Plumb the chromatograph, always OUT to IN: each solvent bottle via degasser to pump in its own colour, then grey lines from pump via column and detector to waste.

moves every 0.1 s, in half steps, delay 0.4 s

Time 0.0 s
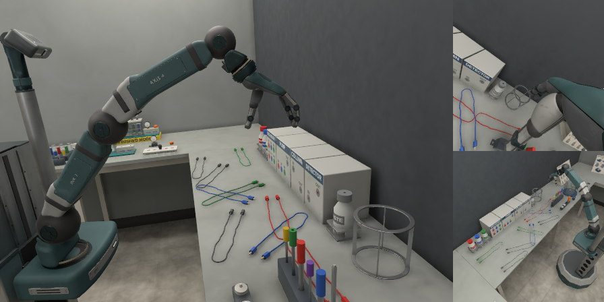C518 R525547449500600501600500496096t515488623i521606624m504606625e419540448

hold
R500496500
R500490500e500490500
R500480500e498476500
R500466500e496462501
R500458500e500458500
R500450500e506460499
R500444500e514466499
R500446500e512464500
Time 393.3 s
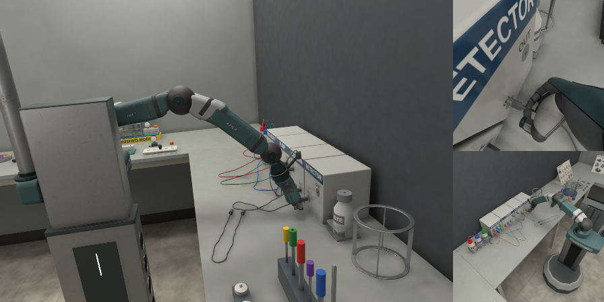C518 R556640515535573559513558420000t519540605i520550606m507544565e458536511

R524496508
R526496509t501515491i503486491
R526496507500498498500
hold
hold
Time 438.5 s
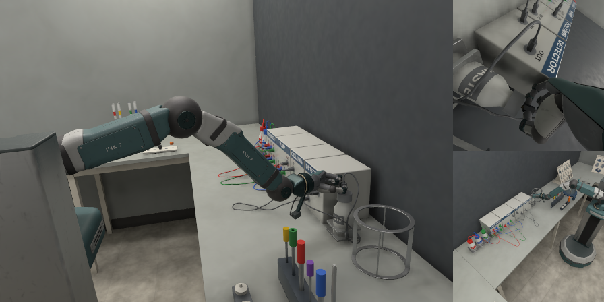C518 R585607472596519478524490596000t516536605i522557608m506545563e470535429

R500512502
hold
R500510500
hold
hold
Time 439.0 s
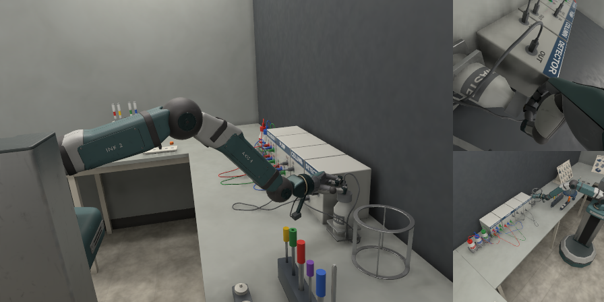C518 R585608472596519478524490596000t514536605i519557607m506545563e471536429

R500506500t504511494i502488493
R500502500t501500500i500499500
Rt500498500i499502500
R500500500t500496501i499503500
R502490500499500504500t501494500i499505499m500499503
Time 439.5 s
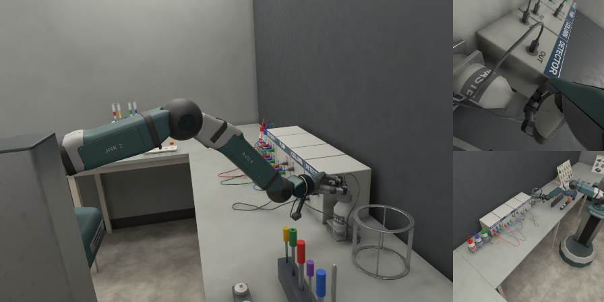C518 R585608472596519478524490596000t513536605i519557607m506545563e471536429

R500480500498500509500t503494501i499505500m500499507
R500474500495500517500t503497501m500498507
R500478500492500522500t503500500i500501500m500500506
R500482500494500522500t502501500m500500505
R500488498495500515500t501501500
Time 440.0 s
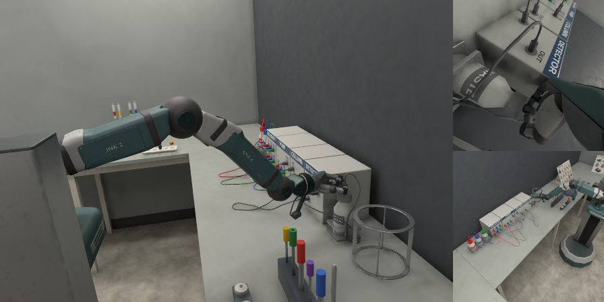C518 R586606472595521478525491596009t514529606i518563608m506544566e470533429

R500494498498500509500
hold
hold
Rt500505500i500495500m500500501
hold
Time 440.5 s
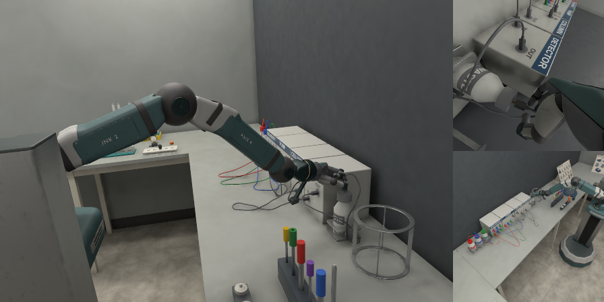C518 R585603472591534476526500597010t517529606i518565608m506543573e468526428

Ri500495500
Ri500495500
Rt500501500i500495500
Rt500502500i500495500
Rt501503500i501495500
Ri501495500
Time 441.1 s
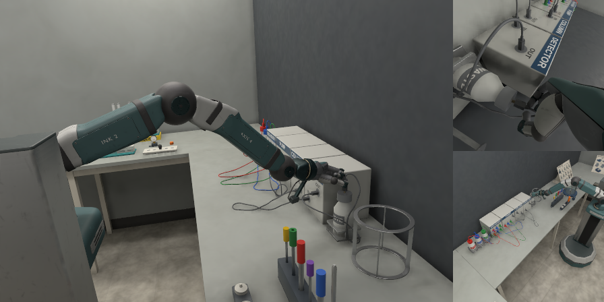C518 R585603472591534476526500597002t517534606i518559608m506543574e468526428

Rt500499499i500499499
Rt500506496i501493495m500500498
Rt502513492i503487491m500500497
Rt502517490i503484489m500500497
Rt502516491m500500497
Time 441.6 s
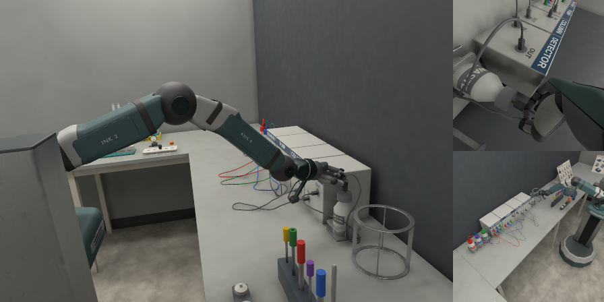C518 R585603472591534476526500597000t518536607i519554609m506543574e468526428

Rm500500497
Ri503485490m500500497
Rm500500497
Rm500500497
R500502500
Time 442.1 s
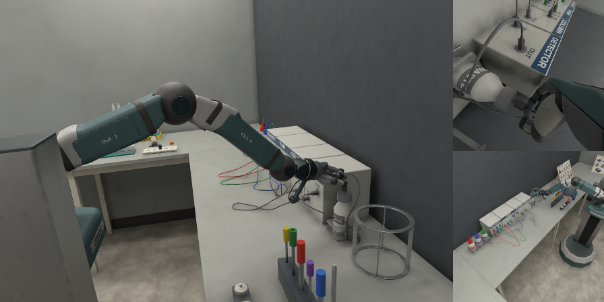C518 R585603472591534476526500597000t518538605i520552607m506543570e468526428

R500510500m500500497
R502520502
R502526500
R502530500m500501499
R502532498
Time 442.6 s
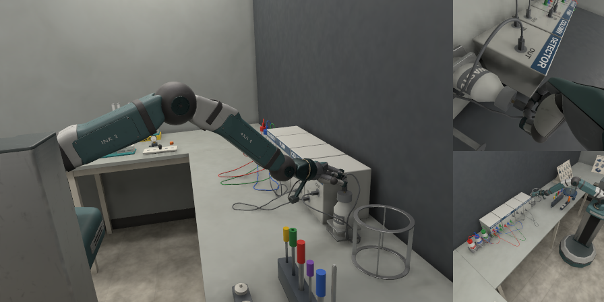C518 R585603472591534476526500597000t518538605i519552607m506543566e468527428

R500536498498500502500
hold
hold
R500516500
R500500500
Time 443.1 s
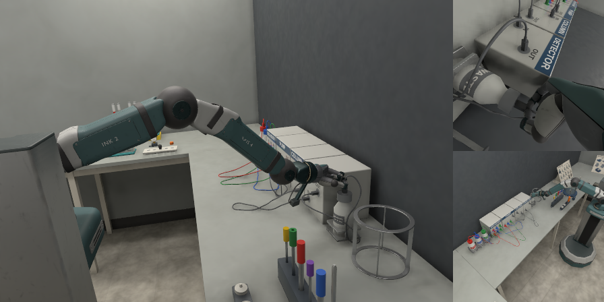C518 R586605472591533476526499597000t516538605i519552607m507544563e469530429

R500496500
R500496500
hold
Rt503514492i503486491m500501499
Rt502510495i502490494
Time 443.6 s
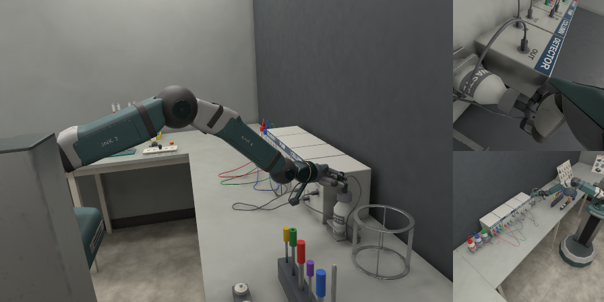C518 R586604472591535476526500597000t517538605i519552607m507544563e469528428

Rt502507497i502493496m500501499
hold
R502498500
Rt500510495i497491494
Rt500511494i496490493
Rt501513493i498489492
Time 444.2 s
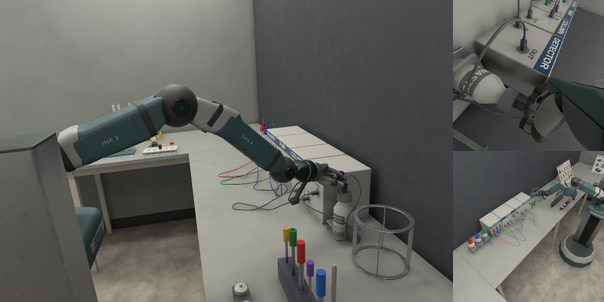C518 R586604472591534476526500597000t519537606i524552608m506545562e469528428

Rt501509496i499491494
R500500500t501507497i500493495m500499501
Rt501501499i500500498m500499505
Rt500494501i498509500m500500507
Rt500491502i499513500m500499510
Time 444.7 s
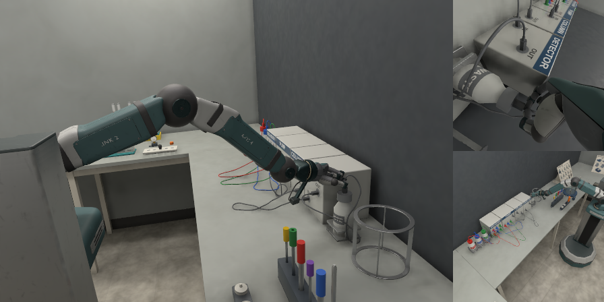C518 R586604472591534476526500597000t517538605i520552608m506546562e469528428

Rt500490502i497512500
Rt500495500i498506500
Rt500499499
hold
R490494502
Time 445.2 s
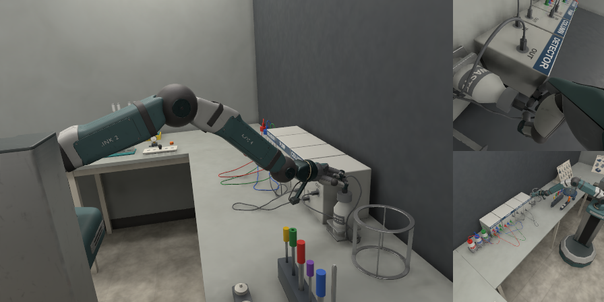C518 R586604472591534476526500597010t517529607i518564608m507544573e469528428

R475484507500498500500
R459474508500496500500
R449470501
R438464495500496500500
R425456490
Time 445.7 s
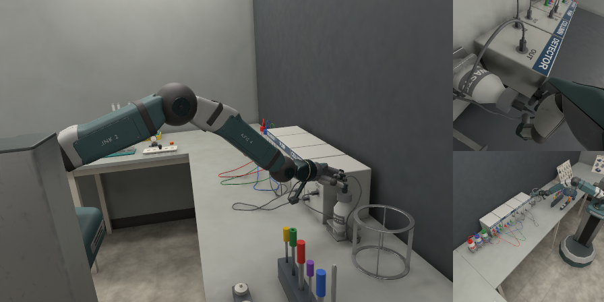C518 R584602472591534476525500597012t517528606i517566608m507544574e467525428

R426456487500496500500
R443466488
R468482492
R487492496
R498498498
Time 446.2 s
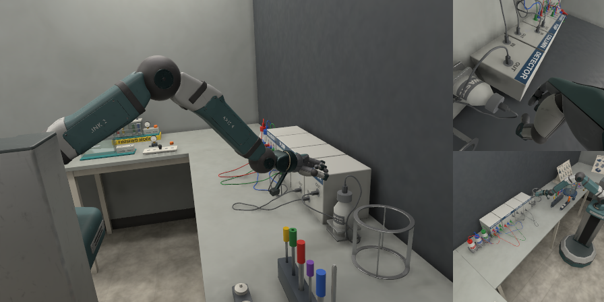C518 R567593472592534479522500598012t517528606i517566608m507544574e458508427

hold
hold
hold
R489484498t499494500i499506500
R477468496t498485506i498517507
R468454494500498500500t498481514i498525517
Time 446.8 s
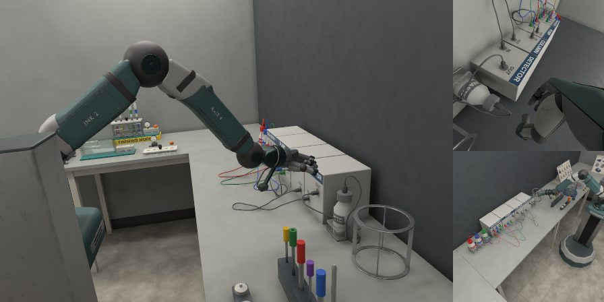C518 R563590471592534480521500598012t517528606i517566608m507544574e456504426

R466452494t499474517i499532514
R466452494500498500500t501474510i500522506
R466452494t501481502
R471458495t499491499
R477468496
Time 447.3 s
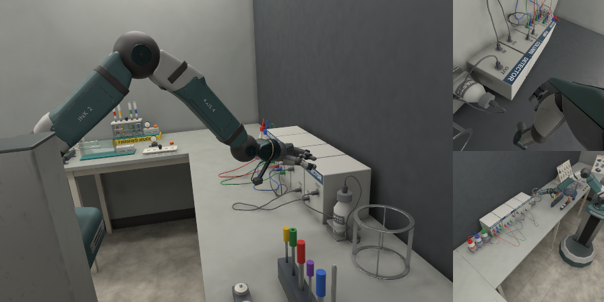C518 R557582470592534481520500598048t516507621i515596624m507544574e450496424

R489484496500500500500
R498494498
hold
hold
hold
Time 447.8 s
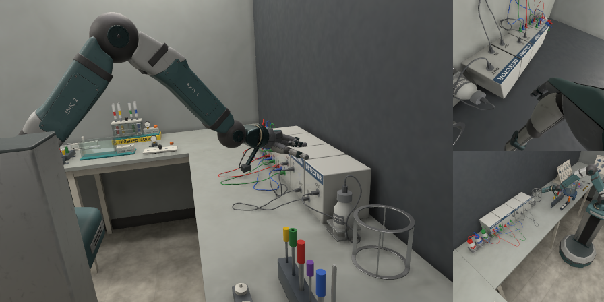C518 R550573469592534482519500598071t515488623i515605624m507544574e442489421

hold
hold
hold
hold
hold
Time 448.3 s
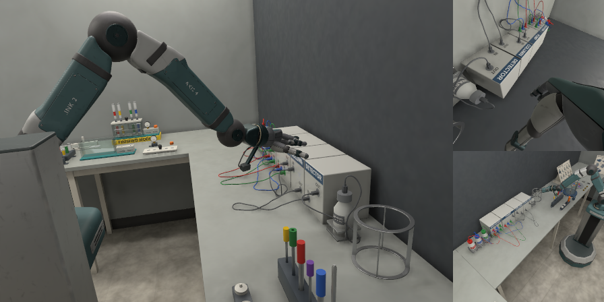C518 R550573469592534482519500598071t515488623i515605624m507544574e442489421

hold
hold
hold
hold
hold
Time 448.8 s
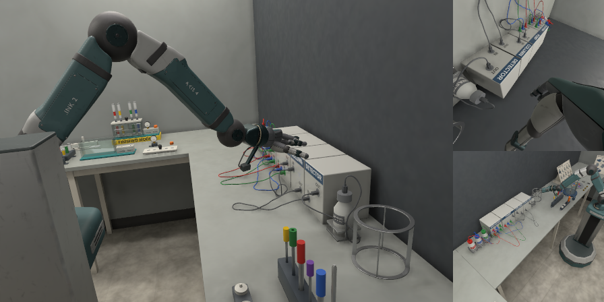C518 R550573469592534482519500598071t515488623i515605624m507544574e442489421

done
